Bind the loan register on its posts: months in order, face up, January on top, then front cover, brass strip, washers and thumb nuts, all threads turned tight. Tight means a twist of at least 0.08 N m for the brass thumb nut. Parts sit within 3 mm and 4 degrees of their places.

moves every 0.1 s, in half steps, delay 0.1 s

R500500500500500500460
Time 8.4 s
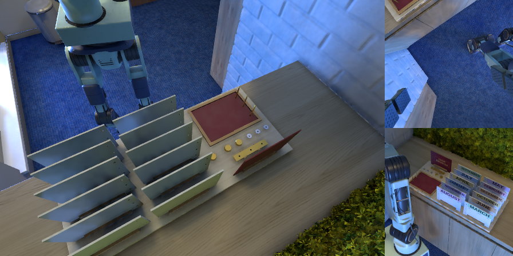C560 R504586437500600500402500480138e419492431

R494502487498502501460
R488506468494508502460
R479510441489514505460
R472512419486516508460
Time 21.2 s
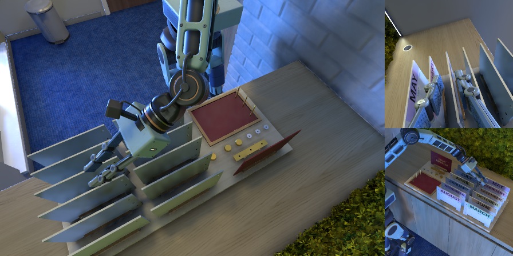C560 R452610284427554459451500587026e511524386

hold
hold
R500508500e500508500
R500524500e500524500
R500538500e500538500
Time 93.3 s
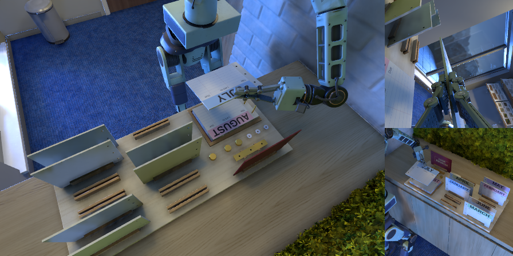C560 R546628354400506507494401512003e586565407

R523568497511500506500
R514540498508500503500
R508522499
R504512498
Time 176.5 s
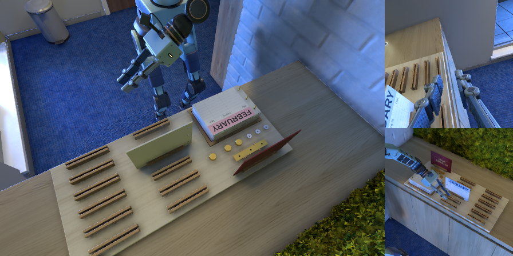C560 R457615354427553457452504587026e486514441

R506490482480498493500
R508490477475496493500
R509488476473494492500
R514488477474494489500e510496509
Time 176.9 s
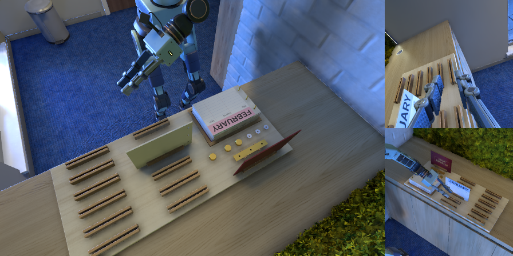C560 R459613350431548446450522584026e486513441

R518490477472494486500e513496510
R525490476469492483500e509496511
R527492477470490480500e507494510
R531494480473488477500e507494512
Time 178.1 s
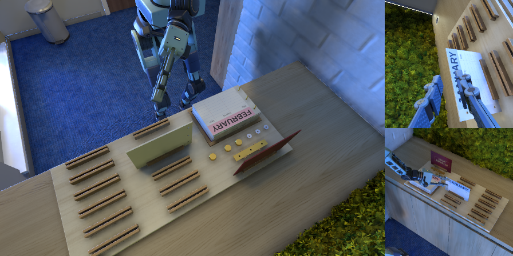C560 R483614343476543413473583549026e491510449

R554534529510484463500e503494518
R548536532518482471500e502492519
R537532530523482483500e501492517
R521528528524480496500e501492517
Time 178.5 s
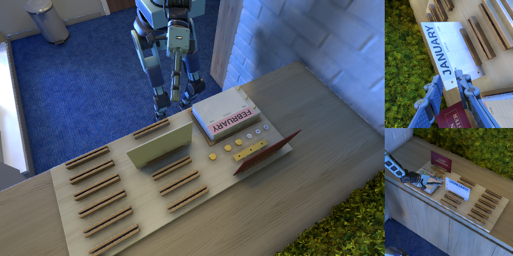C560 R494622349498555417487582555026e492508453

R504522524525478507500e500494515
R486514517523478518500e499494513
R468506512522480525500e499494513
R454500509520482531500e499494513
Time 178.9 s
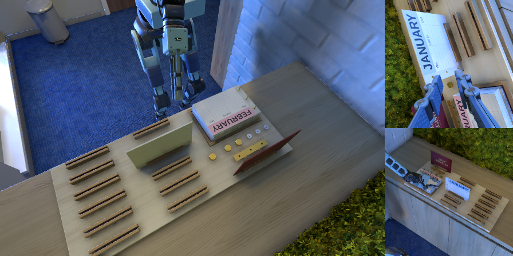C560 R493626354505569428471570566026e492507456

R442494507517484534500e498496512
R436486503515488535500
R429482502513490536500
R429478502512492534500
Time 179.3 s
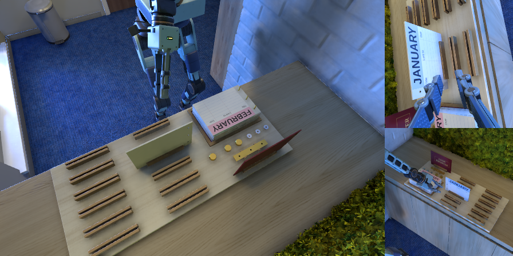C560 R480624355493577437448551569026e492506459

R432474499509496531500e501498506
R436474499506498528500
R445474498504498524500
R454476498505498522500
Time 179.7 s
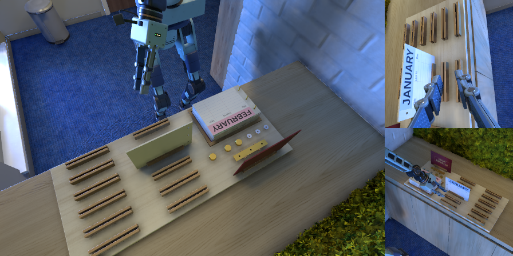C560 R466619355477578441436534569026e491505460

R462480499503500516500
R473486498501500513500e498500501
R484492498e496500500
hold
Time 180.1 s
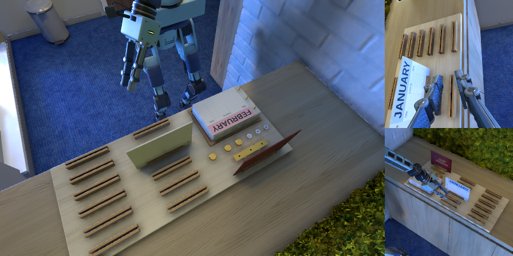C560 R458615355469576443432525569026e492505461

hold
hold
R500500500
B501500500
B507502500
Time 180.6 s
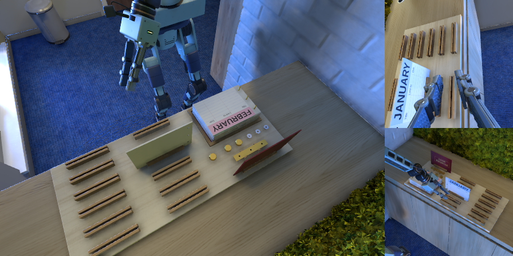C560 R458615355469576443432525569026e491505461

B518507500
B532512500
B544515500
B551517500
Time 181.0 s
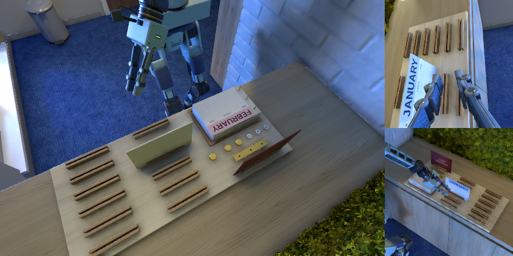C560 R466614348469576442432525569026e497505456

B555519499
B556520499
B553519500
B546516500
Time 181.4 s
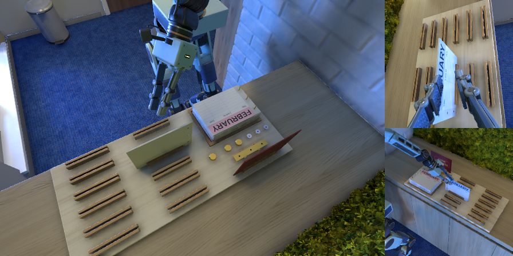C560 R482615333469576443433525569026e516505440

B536513500
B523508500
R497498503500500500500 B510504500
hold
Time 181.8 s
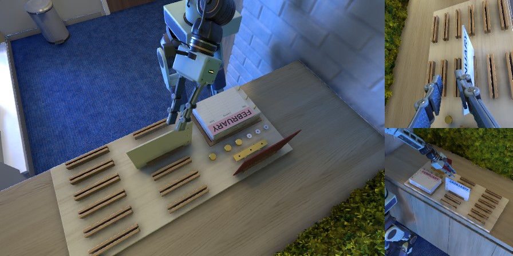C560 R496615321469576443433525570026e529505428

hold
hold
hold
hold
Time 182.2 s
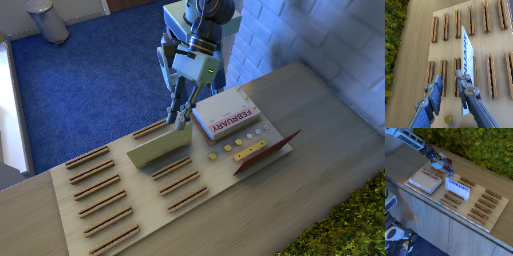C560 R495614322469576443433525570026e529505428

R498506501501504506500
R498510501501510513500
R500514500502514519500
R496514502499518524500
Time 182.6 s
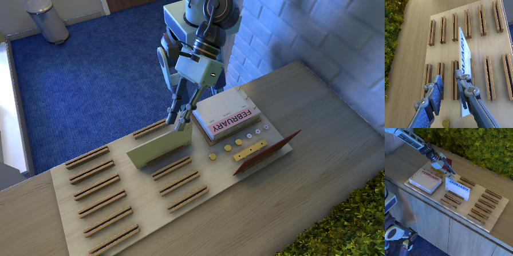C560 R495616322464575444434521572026e534507426

R494516501499522529500
R497516499500522530500
R496518502501522528500
R496516502499518524500
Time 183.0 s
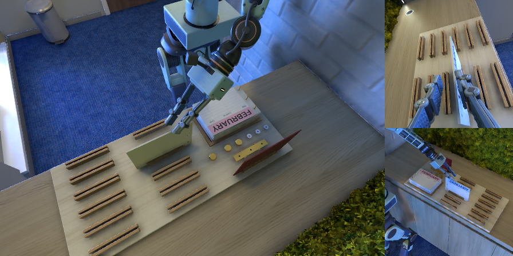C560 R495620322439564453444507583026e553516419

R498512501500514520500
R500508500501508513500
R498504501501504506500
hold
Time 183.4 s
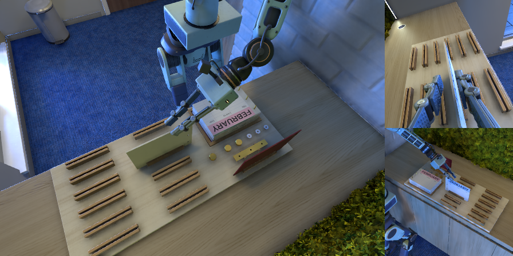C560 R494622322428556459451501587026e563525414

hold
hold
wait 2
R489508496
R478514490
